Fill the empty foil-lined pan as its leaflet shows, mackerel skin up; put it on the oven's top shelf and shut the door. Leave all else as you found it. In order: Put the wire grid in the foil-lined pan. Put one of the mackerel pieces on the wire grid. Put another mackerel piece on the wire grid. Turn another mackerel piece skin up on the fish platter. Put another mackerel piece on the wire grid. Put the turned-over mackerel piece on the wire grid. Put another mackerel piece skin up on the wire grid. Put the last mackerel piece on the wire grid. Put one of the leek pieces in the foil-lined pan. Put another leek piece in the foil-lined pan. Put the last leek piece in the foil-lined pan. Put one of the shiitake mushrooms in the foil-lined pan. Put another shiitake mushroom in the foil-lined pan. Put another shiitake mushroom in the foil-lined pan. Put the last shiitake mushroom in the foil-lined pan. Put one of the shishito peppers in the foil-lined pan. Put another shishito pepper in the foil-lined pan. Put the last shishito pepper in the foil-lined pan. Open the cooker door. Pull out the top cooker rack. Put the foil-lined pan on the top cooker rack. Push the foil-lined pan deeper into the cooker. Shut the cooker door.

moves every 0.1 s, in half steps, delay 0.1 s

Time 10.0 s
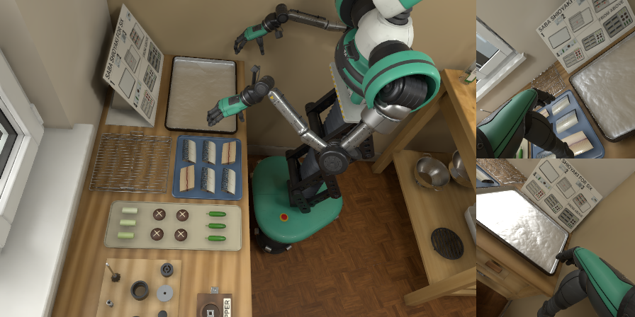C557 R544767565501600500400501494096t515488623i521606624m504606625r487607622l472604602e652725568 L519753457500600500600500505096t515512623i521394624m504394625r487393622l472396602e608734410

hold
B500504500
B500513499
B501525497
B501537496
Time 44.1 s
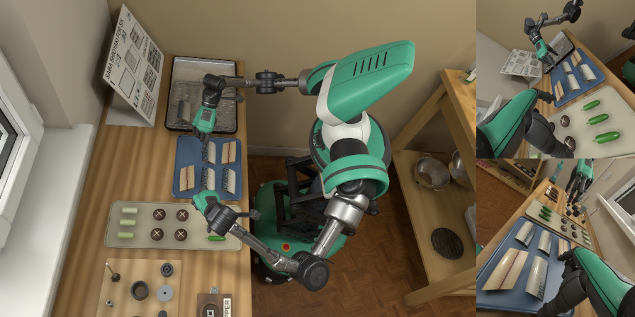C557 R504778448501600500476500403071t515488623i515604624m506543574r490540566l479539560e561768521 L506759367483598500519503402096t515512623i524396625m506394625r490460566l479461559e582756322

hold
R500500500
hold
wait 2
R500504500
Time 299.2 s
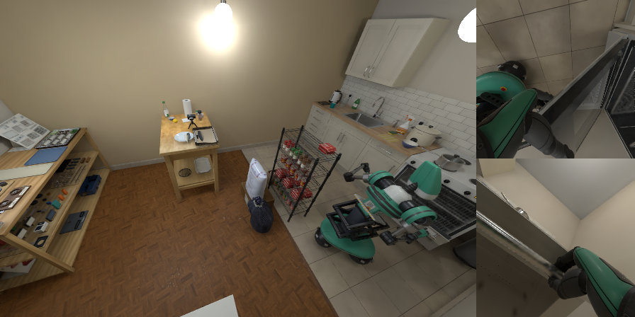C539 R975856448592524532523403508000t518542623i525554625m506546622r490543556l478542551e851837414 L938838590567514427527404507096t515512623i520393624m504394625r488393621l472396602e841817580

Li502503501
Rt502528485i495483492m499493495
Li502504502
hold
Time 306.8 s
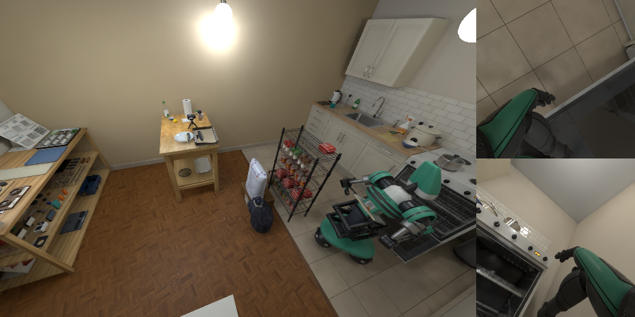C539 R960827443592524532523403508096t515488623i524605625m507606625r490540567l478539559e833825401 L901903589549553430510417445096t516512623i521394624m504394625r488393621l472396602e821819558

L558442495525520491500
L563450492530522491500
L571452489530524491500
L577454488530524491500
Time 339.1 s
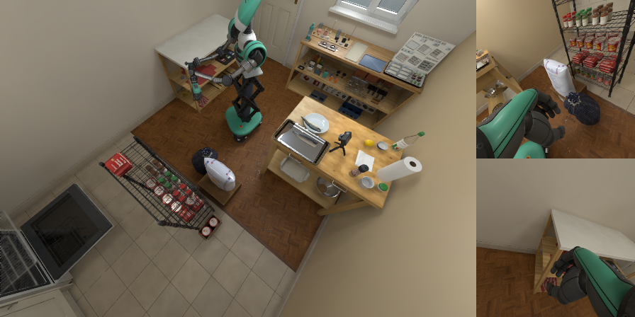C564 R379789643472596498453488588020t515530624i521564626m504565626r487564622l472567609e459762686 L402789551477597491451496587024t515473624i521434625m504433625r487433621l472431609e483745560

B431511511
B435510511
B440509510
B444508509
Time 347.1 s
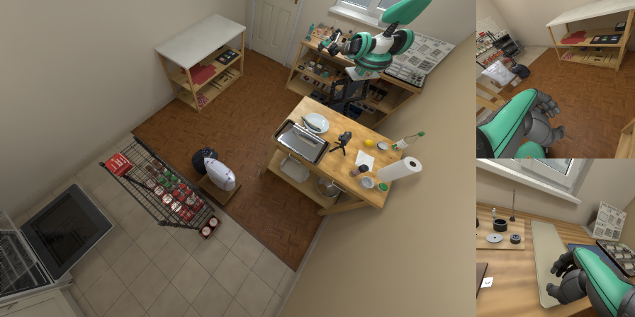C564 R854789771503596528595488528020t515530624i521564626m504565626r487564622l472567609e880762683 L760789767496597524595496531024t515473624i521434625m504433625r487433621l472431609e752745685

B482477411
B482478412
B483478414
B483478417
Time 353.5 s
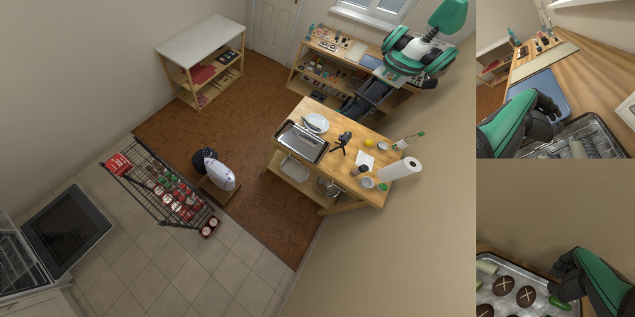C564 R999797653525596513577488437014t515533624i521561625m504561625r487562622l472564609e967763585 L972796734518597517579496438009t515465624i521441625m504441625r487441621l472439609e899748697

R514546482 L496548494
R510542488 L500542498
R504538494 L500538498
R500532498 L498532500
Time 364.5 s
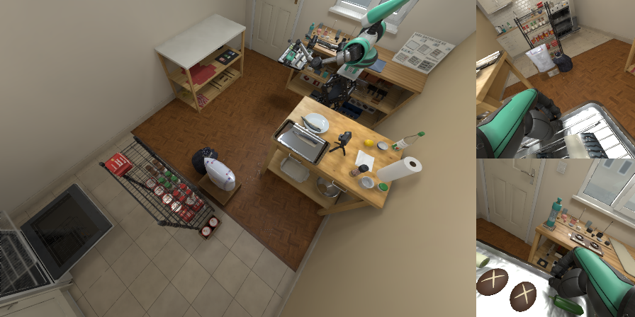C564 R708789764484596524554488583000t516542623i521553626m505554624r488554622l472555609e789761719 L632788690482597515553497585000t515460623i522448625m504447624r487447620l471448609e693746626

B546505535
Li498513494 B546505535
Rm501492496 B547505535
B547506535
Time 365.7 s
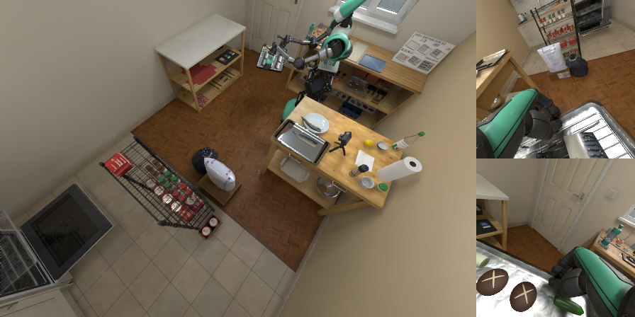C564 R624789762478596518527488596000t516542623i521553626m504554624r487554622l472555609e714761742 L573788668478597509526497596000t515459623i521447625m505447624r487446621l471448610e650746625

Rt503532483 B545505534
B544505534
Li500516493 B544505534
B544505533
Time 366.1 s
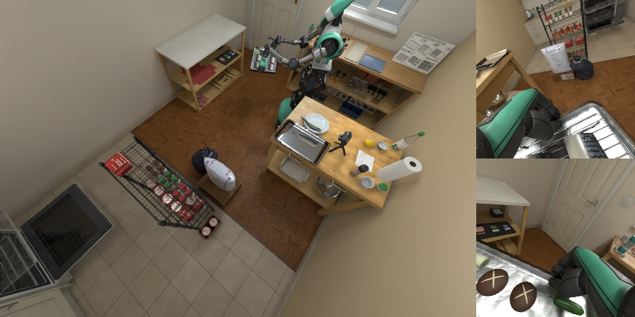C564 R600789756477596516519488597000t516541623i521553626m504554624r487554622l473555609e688761744 L558788659477597507518497598000t514459623i520447625m504447624r488447621l471448609e636746622

Li498512495 B543505532
Lt503466482i494506498l502504498 B542505531
Li494507497 B541505531
Li496512494 B540504530
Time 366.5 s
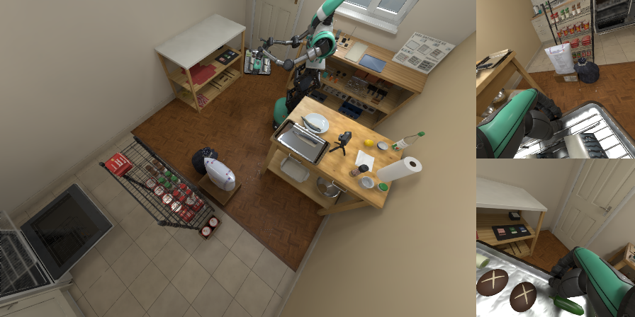C564 R572789747475596514509488599000t516541624i521553626m504554624r487554622l473555609e664761744 L540788645477597505508497600000t515460624i523447626m504447624r488447621l472448609e623746618

Li497514493l503505498 B539504530
B538504529
B537504528
B536504527
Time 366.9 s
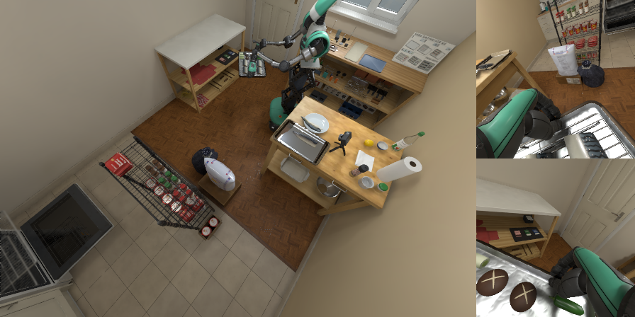C564 R550789737474596512500488599000t516541624i521553626m504554624r487554622l473555609e642761742 L527788634476597503500497600000t514459624i521447625m504447624r488447621l472448609e612746613

Lt505467483i499515494m501511493 B535504526
Rl499497499 B533504525
B532503524
Lt505467482i498514493m498512492 B531503523
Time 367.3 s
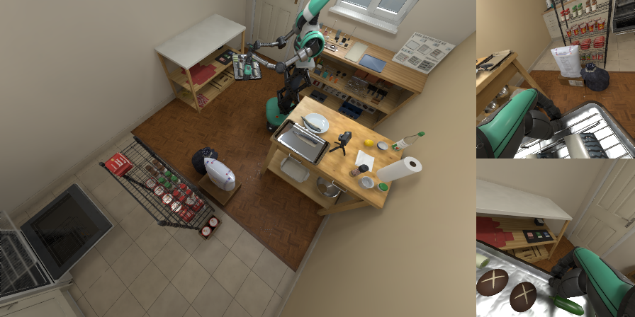C564 R532789727473596510493488599000t516541624i521553626m504554624r487554622l472555609e623761739 L516788622476597501492497600000t515460624i522448625m507448624r488447621l472449609e602746608

B529503522
B527503521
B526502520
B525502518
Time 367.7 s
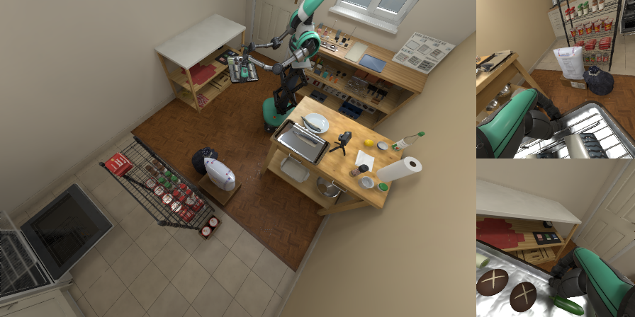C564 R517789718473596508487488598000t516541624i521553626m504554624r487554622l472555609e607761735 L508788612476597500486497599000t515460624i520448625m507448623r488447621l472449609e595746603

B523502517
B521502516
B519502515
Rl501497499 B518502513
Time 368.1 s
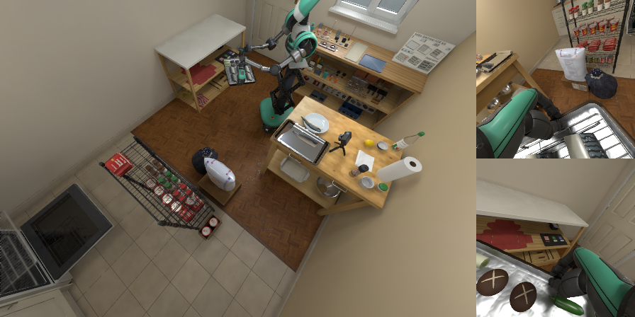C564 R506789710472596507482488598000t516541624i521553626m504554624r487554622l472555609e594761732 L502788604476597499481497598000t515460624i520448625m507448623r488447621l472449609e589746599

B516502512
B515501511
Lt506466482i499515493m498513492r500503499l503505498 B513501510
B511501508
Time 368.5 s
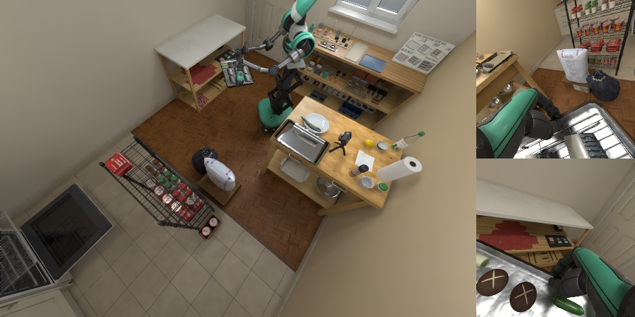C564 R498789704472596506479488597000t516541624i521553626m504554624r487554622l472555609e585761729 L498788598476597498478497597000t515460624i520448625m507448623r488447621l472449609e585746595

Li500516492m499512493 B508501506
Li502519491m502509496 B507501505
Li499514494m503507497 B505501504
Li495506498 B504500503
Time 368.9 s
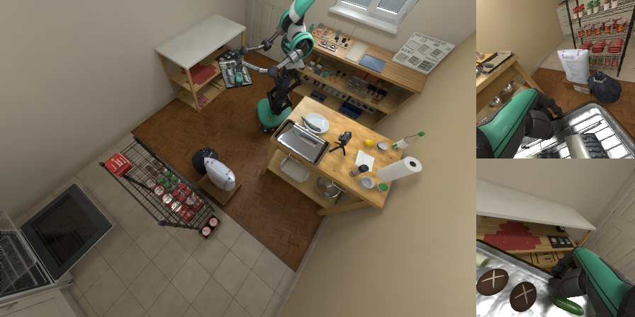C564 R494789701472596505477488597000t516541624i521553626m504554624r487554622l472555609e580761727 L496788595476597497476497597000t516460624i525449625m503448623r487448621l473449609e582746594

Li498511495m501510494
Li500516493l501505498
Lt504467482i498514493
Li496509496m502509495
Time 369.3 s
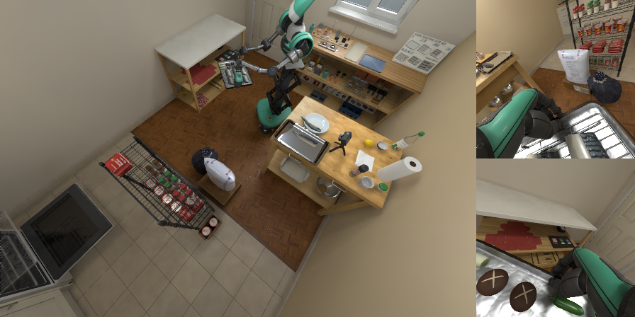C564 R493789701472596505477488597000t516541624i521553626m504554624r487554622l472555609e579761726 L495788594476597497476497597000t517460624i527449625m502448623r487447621l473449609e582746593

Rt502532483 Lt504466481i495507497
Li498513494
hold
hold
hold
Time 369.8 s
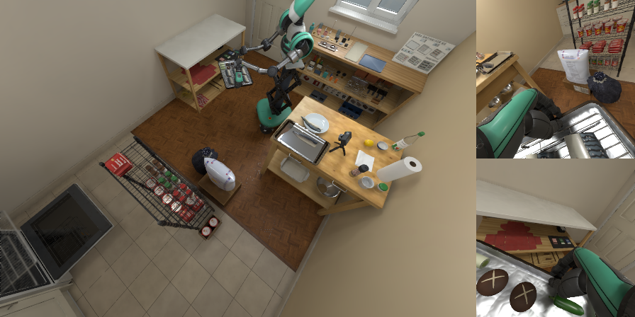C564 R494789701472596505477488596000t516541624i521553626m504554624r487554622l472555609e579761726 L495788594476597497476497597000t515459624i523447625m503447623r487447621l472449609e582746593

R504494500500500500500 L504492500500500500500 B501500501
B505500503
B510501507
B516501511
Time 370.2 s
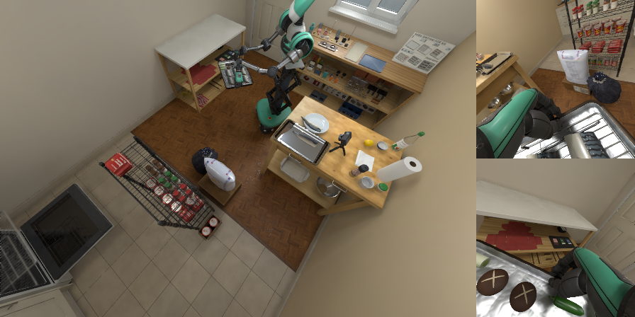C564 R493789700472596505476488596000t516541624i521553626m504554624r487554622l472554609e578761726 L495788594476597497477497597000t515459624i523447625m503447623r487447621l472449609e582746593

B521501516
B527501519
B531502523
B535502525
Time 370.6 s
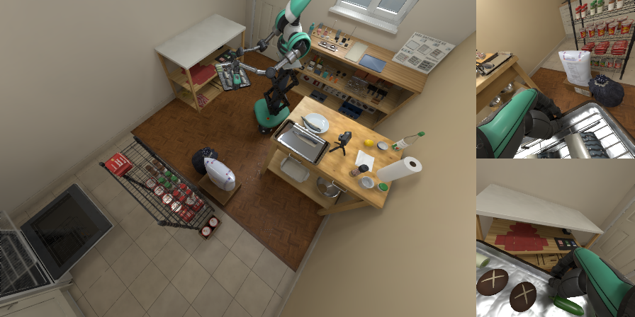C564 R484789693472596504472488595000t516541624i521553626m504553624r487554622l472554609e568761722 L490788586477597496473497596000t515459624i523447625m503447623r487447621l472449609e577746589

B537503527
B540503529
B541503530
B542502530
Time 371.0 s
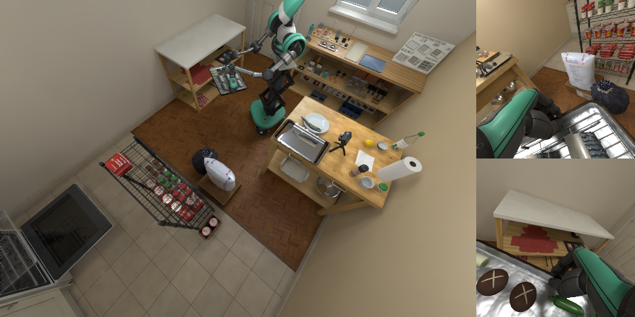C564 R466789676472596501464488592000t516541624i521553626m504553624r487554622l472554609e549761714 L481788570477597494465497593000t515459624i523447625m503447623r487447621l472449609e568746582

Lm502511494 B541503529
B540503529
B537503527
B534502525
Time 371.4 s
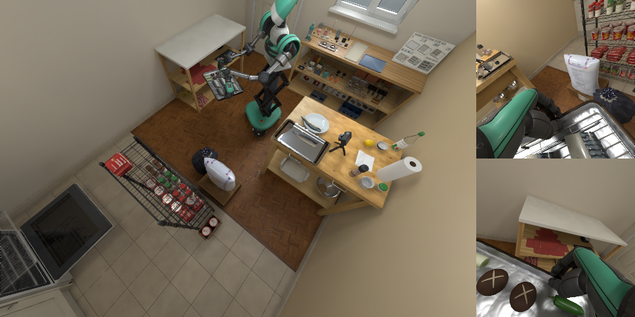C564 R449789658472596499456488589000t516541624i521552626m504553624r487554622l472554609e530761703 L473788555478597493457497590000t516459624i523447625m505447623r487447621l472449609e560746573

B530502522
B526501519
B521501515
B515500511
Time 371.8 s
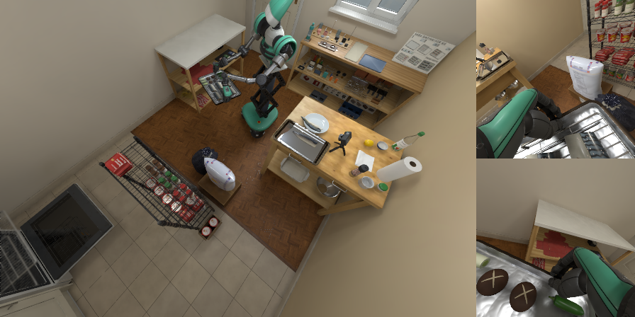C564 R439789645472596498451488586000t516541624i521552626m504553624r487554622l472554609e515761694 L469788543478597491452497588000t516459624i523447625m505447623r487447621l472449609e554746566

B509500506
hold
B502500500
B502500500
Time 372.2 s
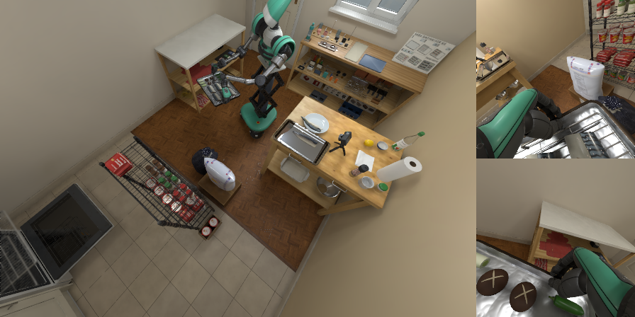C564 R436789641472596497450488586000t516541624i521552626m504553624r487554622l472554609e510761690 L468788540478597491450497587000t516459624i523447625m505447623r487447621l472449609e551746563

B504499500
B505498500
B508497501
Ll503505498 B509497501
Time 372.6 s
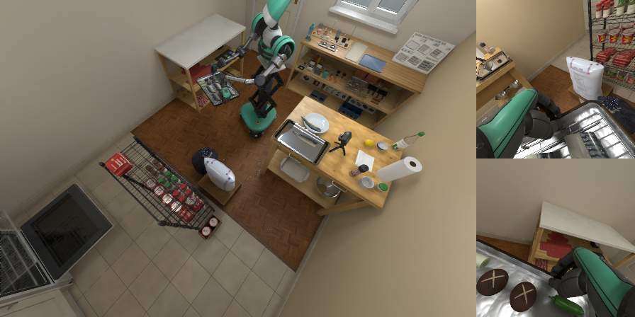C564 R434789641472596497450488586000t516541624i521552626m504553624r487554622l472554609e509761690 L466788539478597491450497587000t516459624i523447625m505447623r487447621l472449609e550746563

Rt502532482l500498500 B510497501
B511497500
B514496501
B515495501
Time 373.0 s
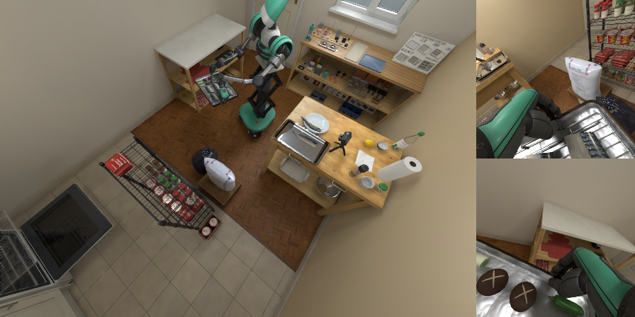C564 R430789640472596497450488585000t516541624i521553626m504553624r487554622l472554610e505761689 L462788539478597491450497587000t516459624i523447625m505447623r487447621l473449609e546746562

Rl500497499 B517495501
B518494501
B520494501
B521493501
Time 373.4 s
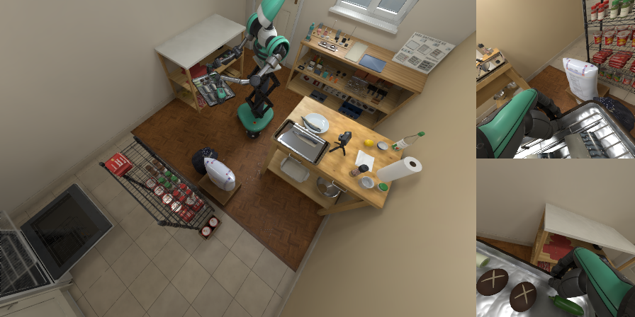C564 R422789639472596497449488585000t516541624i521552626m504553624r487554622l472554610e498761688 L455788537478597491450497586000t516459624i523447625m505447623r487447621l473449609e539746562

B523493501
B524492502
B525492502
B527492501
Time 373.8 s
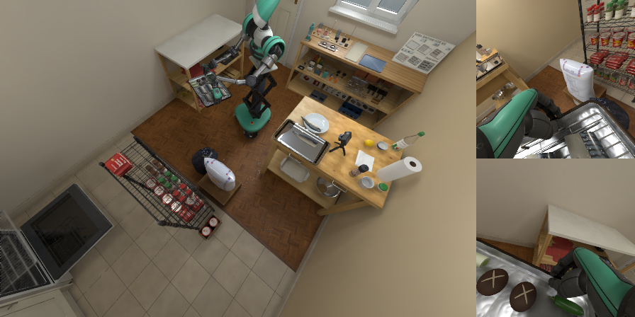C564 R413789637472596497449488585000t516541624i521552626m504553624r487554622l472554609e488761687 L446788536478597491449497586000t516459624i523447625m505447623r487447621l473449609e530746560

B528492501
B529491502
B530490502
B532490502
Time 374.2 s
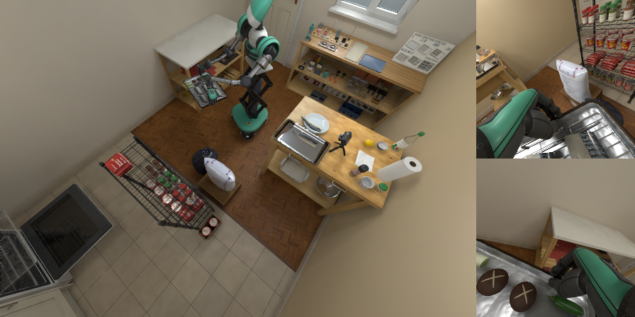C564 R401789635472596497448488585000t516541624i521552626m504553624r487554622l472554609e476761685 L434788534478597491449497586000t516459624i523447625m505447623r487447621l473449609e519746559

B533490502
B534489502
B535489502
B536489502
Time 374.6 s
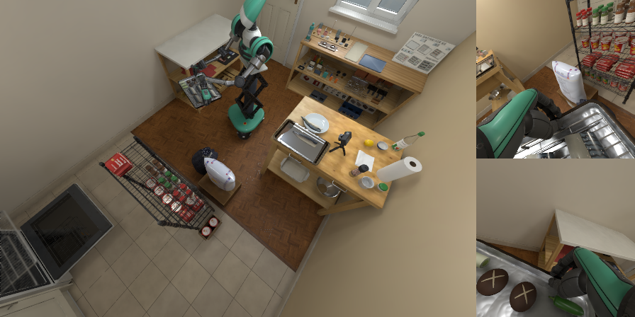C564 R387789633472596497448488585000t516541624i521552626m504553624r487554622l472554609e462761683 L421788532478597490449497586000t516459624i523447625m505447623r487447621l473449609e505746557

B538489502
B539488502
B539487502
B539487502
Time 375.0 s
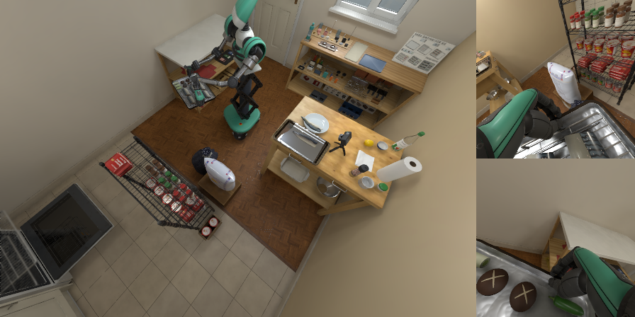C564 R371789629472596496447488584000t516541624i521552626m504553624r487554622l472554609e446761681 L406788529478597490448497585000t516459624i523447625m505447623r487447621l473449609e490746555

B541487503
B542487503
Rt501532483l501496499 B542487502
B543487502
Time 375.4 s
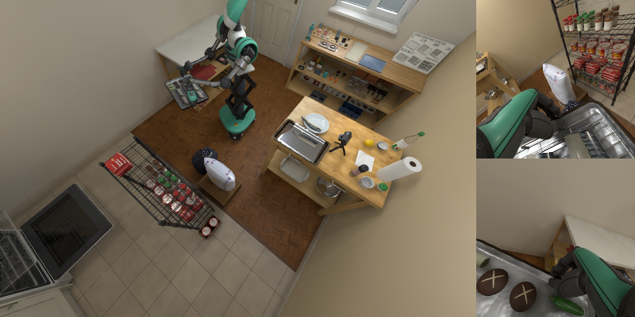C564 R356789627472596496447488584000t516541624i521552626m504553624r487554622l472554609e429761678 L391788526478597490448497585000t516459624i523447625m505447623r487447621l473449609e474746552

B544487503
Lt505466482i497514494r501504498l502506497 B544486503
B544486502
B545486502
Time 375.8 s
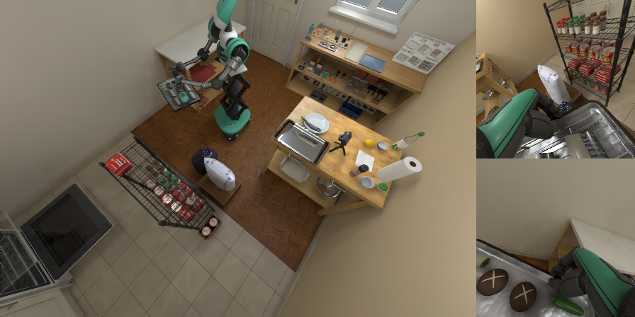C564 R335789622472596496446488583000t516541624i521552626m504553624r487553622l472554610e410761675 L371788522479597490447497585000t516460624i522447625m505448623r487447621l472449609e456746549

B546486503
B546486503
B546486503
B546486503
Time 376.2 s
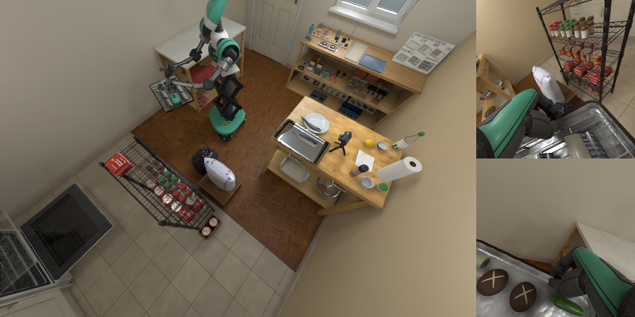C564 R316789618472596496446488583000t516541624i521552626m504553624r487553622l472554610e391761671 L353788518479597490447497584000t516460624i521448625m505448623r487448621l472450609e438746546

B547485503
B547485502
B547485502
B546486503
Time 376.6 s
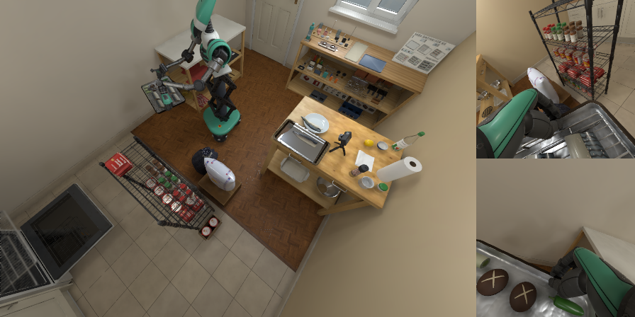C564 R296789614472596496445488583000t516541624i521552626m504553624r487553622l472554610e371761668 L334788515479597490446497584000t516460624i521448625m505448623r487448621l472450609e419746543

B546486503
B546485503
B547485503
B547486503
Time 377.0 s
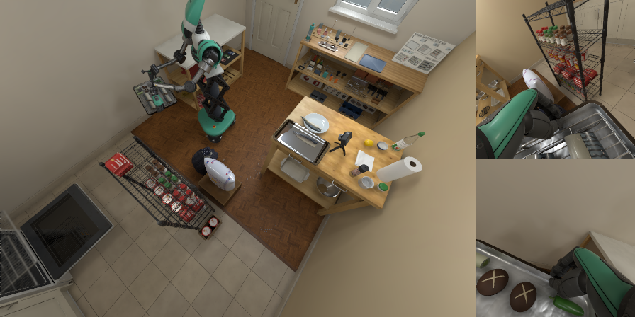C564 R280789610472596495444488582000t516541624i521552626m504553624r487553622l472554610e351761664 L318788511479597490445497584000t516460624i521448625m505448623r487448621l472450609e400746540

B546486502
B545485502
B545486503
B545486503
